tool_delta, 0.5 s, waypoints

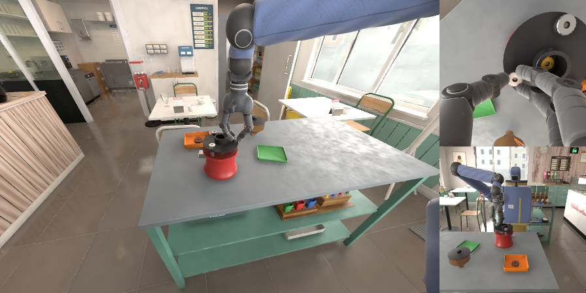R 65 307 523, 0 100 0, -90 0 44, 9, tips 0 -16 176, 15 14 176, -15 17 178. Camera 1334, 0 57 82, 100 0 0

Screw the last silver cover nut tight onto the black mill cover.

R502500488500500531502t500498500i500501500m500501500
